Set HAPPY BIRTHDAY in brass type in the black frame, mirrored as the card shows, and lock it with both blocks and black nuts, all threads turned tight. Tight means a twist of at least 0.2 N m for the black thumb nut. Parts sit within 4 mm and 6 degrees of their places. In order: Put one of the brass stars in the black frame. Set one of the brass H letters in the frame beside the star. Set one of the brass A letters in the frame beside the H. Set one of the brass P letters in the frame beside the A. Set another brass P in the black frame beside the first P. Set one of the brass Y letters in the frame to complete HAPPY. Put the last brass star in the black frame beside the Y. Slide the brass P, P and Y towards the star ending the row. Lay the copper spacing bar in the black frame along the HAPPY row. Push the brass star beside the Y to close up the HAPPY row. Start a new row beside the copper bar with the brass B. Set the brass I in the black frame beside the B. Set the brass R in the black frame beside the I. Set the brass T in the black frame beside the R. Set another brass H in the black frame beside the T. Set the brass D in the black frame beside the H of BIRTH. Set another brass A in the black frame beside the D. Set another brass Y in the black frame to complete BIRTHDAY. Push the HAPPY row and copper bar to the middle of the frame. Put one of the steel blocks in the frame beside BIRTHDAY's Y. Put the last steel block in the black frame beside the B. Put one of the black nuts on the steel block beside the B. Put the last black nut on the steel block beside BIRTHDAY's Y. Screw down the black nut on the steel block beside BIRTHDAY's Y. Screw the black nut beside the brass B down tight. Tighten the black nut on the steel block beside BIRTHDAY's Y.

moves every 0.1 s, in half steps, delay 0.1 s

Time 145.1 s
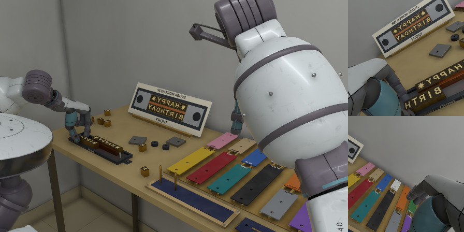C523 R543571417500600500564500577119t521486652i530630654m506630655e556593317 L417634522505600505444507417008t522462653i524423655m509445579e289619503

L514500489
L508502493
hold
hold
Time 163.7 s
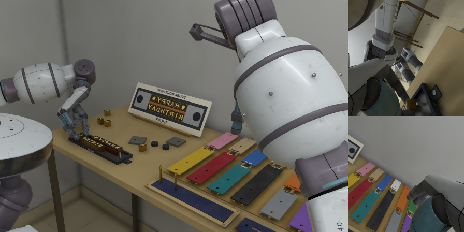C523 R543571417500600500564500577119t521486652i530630654m506630655e556592317 L416634524542581460560508579008t522461652i524422655m509444578e315606517

L509502491e501514503
L515500487e506514505
Re501502503 L519500482e512516508
L518500486e510514507
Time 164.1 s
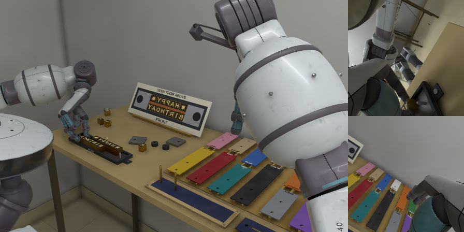C523 R543571417500600500564500577119t521486652i530630654m506630655e556593317 L418635522542582460560508579008t522462652i524423655m509444578e317610518

Re500498496 L511500492e506514507
hold
hold
hold
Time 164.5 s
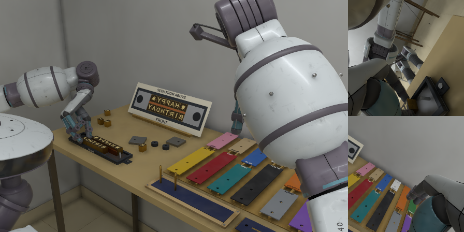C523 R543571417500600500564500577119t521486652i530630654m506630655e556593317 L419634520542581460560508579008t522461652i524422655m509444578e317611519

hold
L500502500498500499500t501493498i501508498
Lt500498499i500503499
L500500500498498499500t500501500i500499500
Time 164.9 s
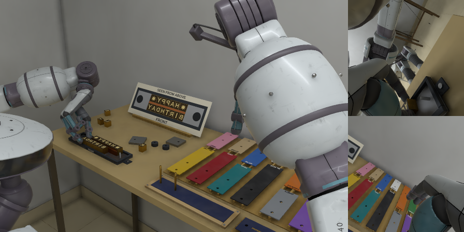C523 R543571417500600500564500577119t521486652i530630654m506630655e556593317 L420635520542581459560508579008t522462652i524422655m509444578e317612519

L500500500499498497500
L500500500499500497500i500499500
L500496500t500501500i500499500
L501486498t500503500i500497500
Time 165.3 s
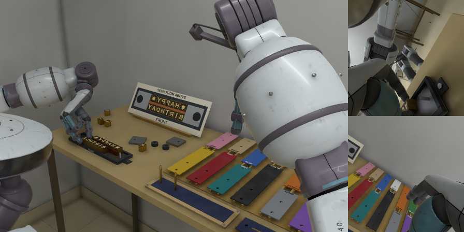C523 R543571417500600500564500577119t521486652i530630654m506630655e556593317 L420635520544580459560508579010t522463653i524421655m509444578e317612519

L501476498t500505500i500496500
L500466500t500503500i499496500m500501502
L499462502500496500500m500501507
L499462513502474505500t499501501m500500507
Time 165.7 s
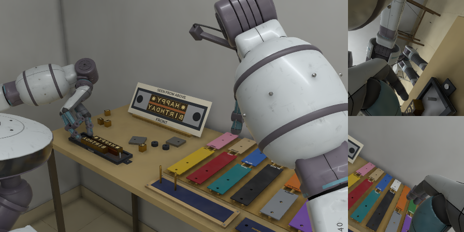C523 R543571417500600500564500577119t521486652i530630654m506630655e556593317 L420630520544580459560508579016t522467653i523417655m509445579e318611519

L496466522505450509500m500500508
L495474531507430514500m500500503e448510478
L497484536505418518500m499500503e443520476
Re501502503 L498492541502412519500m499500503e447526476
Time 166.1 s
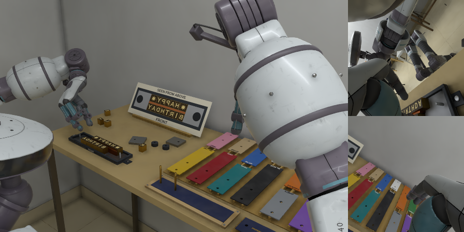C523 R543571416500600500564500577119t521486652i530630654m506630655e556593317 L419623526548586482523508597018t521468654i523416655m509445588e309612515

L499494544500412518500
L501498545497410516500m500500503
L502500543495410515500
L503502546491410515500m500500502
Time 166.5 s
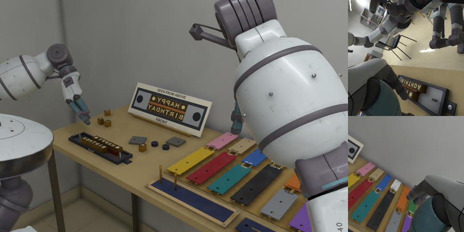C523 R543571417500600500564500577119t521486652i530630654m506630655e557593317 L419622537537592511457507590018t521469654i523415655m508446591e299614510

L503502546489410515500
L504502548488412512500
L503502550485412508500
L502506552484410506500
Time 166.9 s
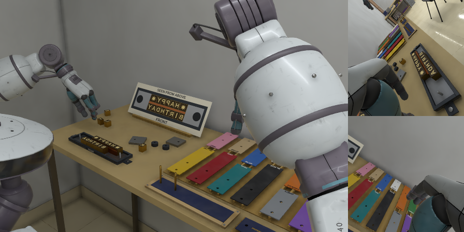C523 R543571417500600500564500577119t521486652i530630654m506630655e557593317 L420622547515597520410505544018t521469654i523415655m508446593e296614508

L502510552483410503500
L501516551484410501500
L501520551484412497500
L500520548485416495500
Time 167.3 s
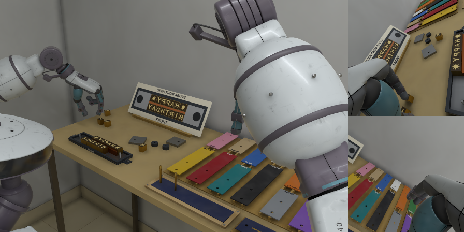C523 R543571417500600500564500577119t521486652i530630654m506630655e557593317 L419625558501599511403504478018t521469654i523415655m508446593e296615508

L497518545487424494500
L497516534492438494500
L500512524495456496500
L500506513499476497500
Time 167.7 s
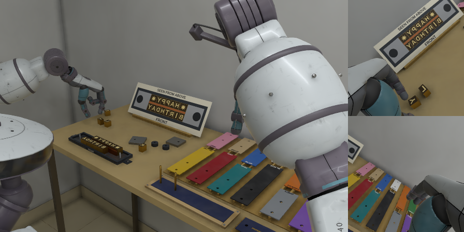C523 R543571417500600500564500577119t521486652i530630654m506630655e557593317 L419628566503600502426503432018t521469654i523415655m508446593e298615509

L500502504
hold
hold
L520502500501500503500
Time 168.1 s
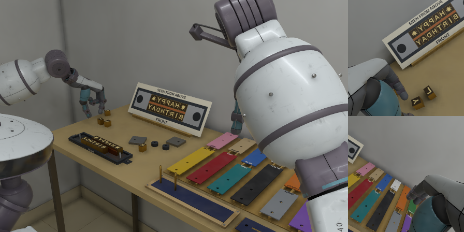C523 R543571417500600500564500577119t521486652i530630654m506630655e557593317 L419628567503600502431504427018t521469654i523415655m508446593e298615509

L538506500
L531522499502500501500
L509536500
L498532499
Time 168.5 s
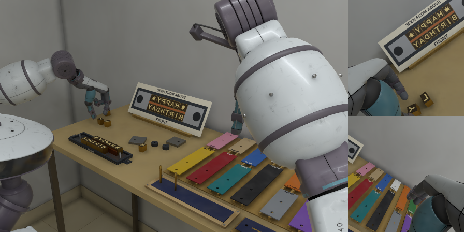C523 R543571417500600500564500577119t521486652i530630654m506630655e556593317 L425631567502600502431503427018t521469654i523415655m508446593e302615511

L498520499
hold
hold
hold
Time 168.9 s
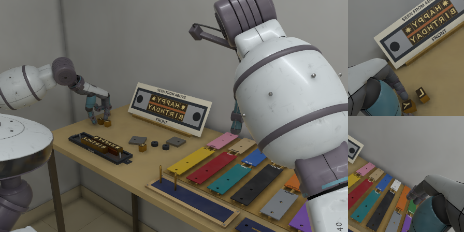C523 R543571417500600500564500577119t521486652i530630654m506630655e556593317 L425635567503600503431504427018t521469654i523415655m508446593e300616511

hold
Lt500497500i500502500
Lt500493500i500506500
Lt500491500i501509500
Lt500494500i501506500
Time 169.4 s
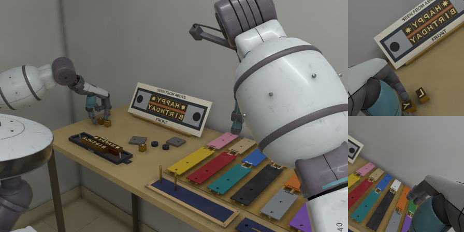C523 R543571417500600500564500577119t521486652i530630654m506630655e557593317 L425635567503600503431504427011t521464654i523419655m508446593e300616511

Lt500495500i501506500
Lt500498499i500503499
Lt500494498i500506498m500500498
Lt501490497i502510497m500501496
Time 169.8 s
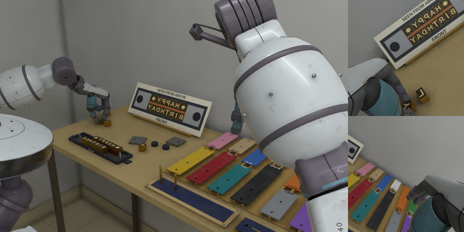C523 R543571417500600500564500577119t521486652i530630654m506630655e557593317 L425635567503600503431504427004t522460654i524424655m508446593e300616511

L500498500t501488497i502511497
L500484500m500500496
L500466500i501511497m500500496
L500452500m500500496e510478507
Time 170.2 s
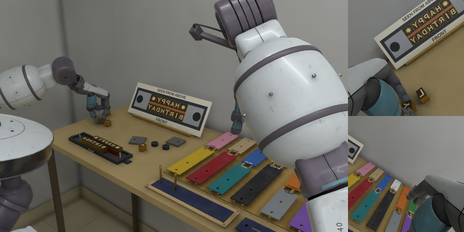C523 R543571417500600500564500577119t521486652i530630654m506630655e557593317 L425633567503600503431504427002t522458653i524425655m508446588e301616511

L498446499m500500496
L488456488500506500500
L476480476500512500500m500500496
L467500467500518500500
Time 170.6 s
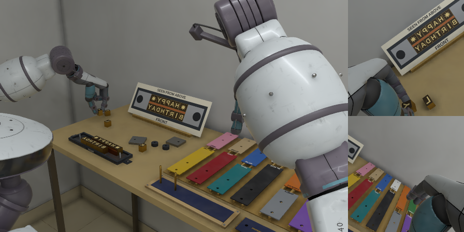C523 R543571416500600500564500577119t521486652i530630654m506630655e556593317 L423624565503600503429504430002t522458653i524425655m508446583e300613510

L462516463500520500500m500499497
L470520470498516499500
L480516482498510499500
L491508491
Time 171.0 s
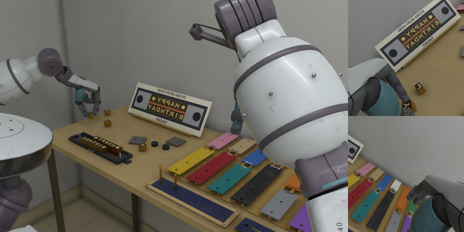C523 R543571417500600500564500577119t521486652i530630654m506630655e556593317 L416627559503600503421504439003t522458653i524425655m509445580e292616505

L497502496499502502500
hold
hold
L500514500499500497500
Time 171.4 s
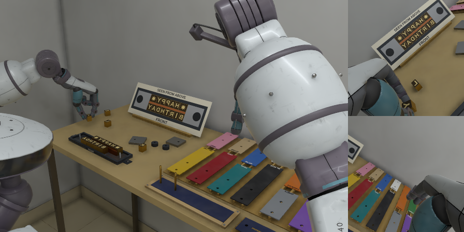C523 R543571417500600500564500577119t521486652i530630654m506630655e556593317 L415627558503600502420503440003t522458653i524425655m509445580e292616505

L500526500
L497532501501500498500
L500530500502502496500
L500522500
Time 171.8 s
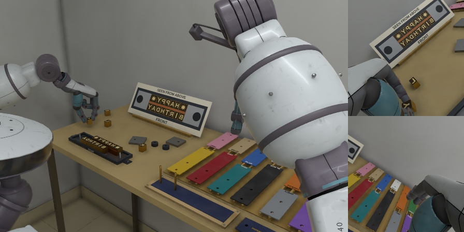C523 R543571417500600500564500577119t521486652i530630654m506630655e556593317 L415633558504600502420505440003t522458653i524425655m509445580e289618503

L500514500
hold
hold
hold
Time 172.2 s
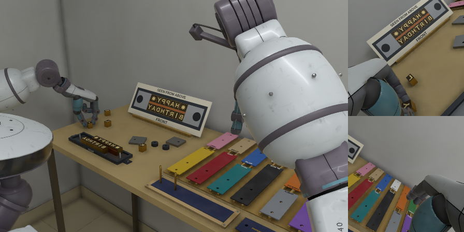C523 R543571417500600500564500577119t521486652i530630654m506630655e556593317 L415635558505600503420506441003t521458653i524425655m509445580e289619503

L500500500502498501500t501491497i501508497
Lt500497499i500503499
L500500500501500503500t500501500i500499500
hold
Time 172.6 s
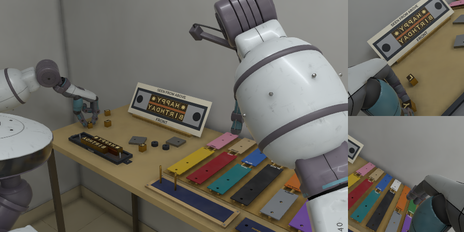C523 R543571417500600500564500577119t521486652i530630654m506630655e556593317 L415635558505600504420506440003t521459653i524425655m509445580e289619503

L500498500502500501500t500501500
L500496500t500501500i500499500
L500484500t500503500i499497500
L500472500t500507500i499493500m500500502
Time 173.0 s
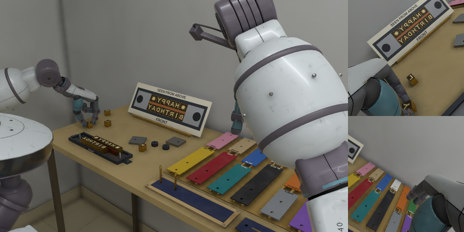C523 R543571417500600500564500577119t521486652i530630654m506630655e556593317 L415635558504600504420506440006t521461653i524423655m509445580e289618503

L501462498t500508500i499492500m500503505
L501458498500496500500i499495500m500501508
L499466497498476499500m500500505e507486508
L498480495495452497500m500500503
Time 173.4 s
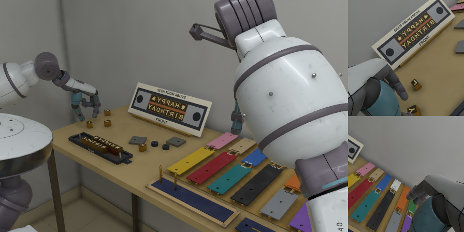C523 R543571417500600500564500577119t521486652i530630654m506630655e556593317 L415627558504600504422506438017t521468653i522415655m509447586e291616505

L497492492494432495500m500500503
L498500490494422495500
L498504490494420493500m500500503
L496506489497418492500m500500503
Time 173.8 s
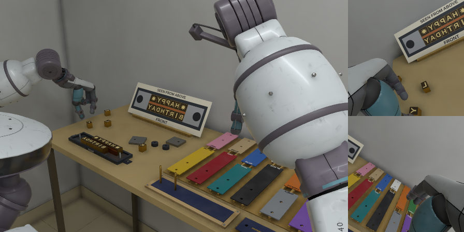C523 R543571417500600500564500577119t521486652i530630654m506630655e556592317 L414625556507600502463504407018t521469653i522415655m509447589e296615508

L497508488497418492500
L497512488499420493500m500499502
L499512488501424494500e555486532
Re501504503 L498510490500430496500e552474526
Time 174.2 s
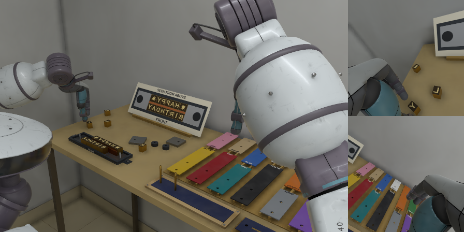C523 R543571417500600500564500577119t521486652i530630654m506630655e556593317 L414627554513599506522503402018t521469653i522415655m509446592e305613513

Re501502503 L500508491501446498500e536454512
L499506493501462498500e518440500
L497502496501476498500e506456496
hold
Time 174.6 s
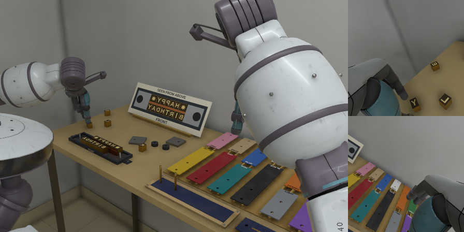C523 R543571416500600500564500577119t521486652i530630654m506630655e557593317 L413628553514598512555502417018t521469653i522415655m509446592e310604514

hold
hold
L505502518501498503500
L509506533502496501500
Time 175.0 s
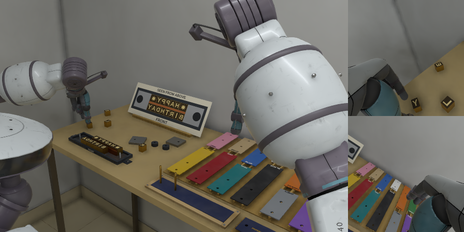C523 R543571417500600500564500577119t521486652i530630654m506630655e557593317 L413628553514598512557502418018t521469653i522415655m509446592e311603515

L508524526
L500538509
L497532501
L498518499e495502497
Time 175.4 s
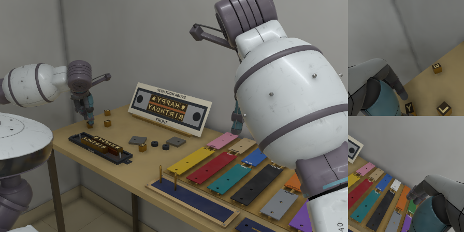C523 R543571417500600500564500577119t521486652i530630654m506630655e557593317 L415633557513598512558503419018t521469653i522415655m509446592e312605515

L500508500e495498497
Le498500499
hold
hold
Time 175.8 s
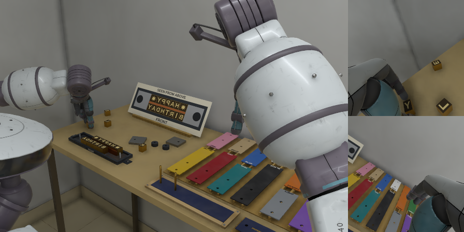C523 R543571417500600500564500577119t521486652i530630654m506630655e557593317 L414635558513598513558503419018t521469653i522415655m509446592e311605515

Lt500498500i500503500
Lt500495500i501506500
Lt500495500i501507500
Lt500495500i501507500
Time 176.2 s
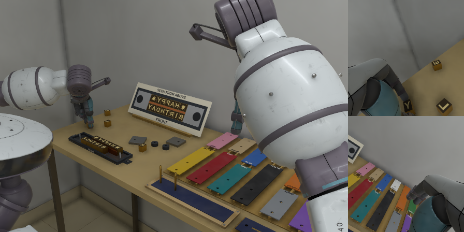C523 R543571417500600500564500577119t521486652i530630654m506630655e557593317 L414635558513598513558503419013t521466653i523419655m509446593e311605515

Lt500496500
Lt500500499
Lt501495499i501506498m500500499
Lt501491498i501510497m500500496
L500498500t501487497i502512496
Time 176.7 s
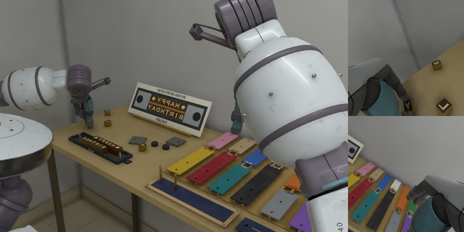C523 R543571417500600500564500577119t521486652i530630654m506630655e557593317 L414635558513598513558503419009t521464653i524424655m509446592e311605515

L500484500m500500496
L500468500t501487497i502512497m500500496
L500452500m500500496
L502444496500504500500m500500496
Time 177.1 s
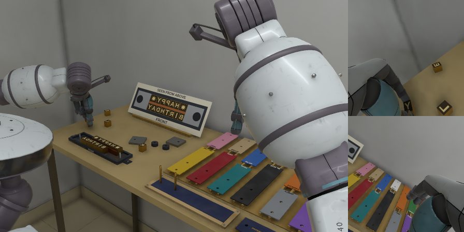C523 R543571417500600500564500577119t521486652i530630654m506630655e557593317 L414632558513598513558503419008t521463653i524424655m509446587e311605515

L502450477500524500500
L502462457500546500500m500500496e465520486
L502476439500566500500e444542478
L502492428500580500500t502488497m500499497e435548470
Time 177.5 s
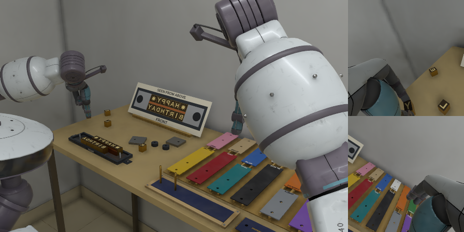C523 R543571416500600500564500577119t521486652i530630654m506630655e557593317 L415621551515598509538503407007t521463653i524424655m509446582e306607513

L503504422499586497500e423544457
L505516423499584497500
L505522427499580497500
L505526436497574496500
